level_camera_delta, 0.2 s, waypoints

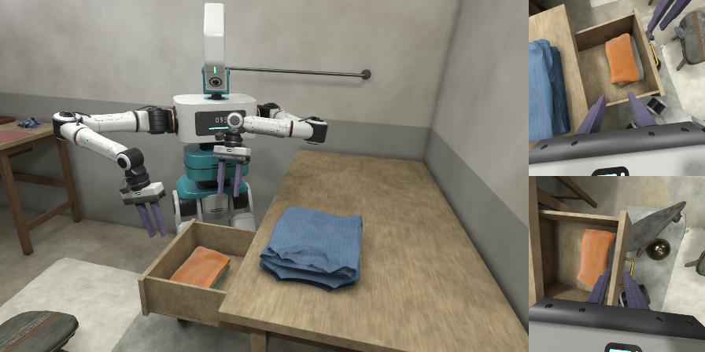R -333 602 948, 25 97 -6, -94 26 22, 34. L -114 518 1096, -7 94 -34, -93 6 35, 53. Base. Camera 1432, 1 38 93, 100 -3 0

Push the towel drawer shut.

R481503517499500495500 L537482516502504498501 B500500500
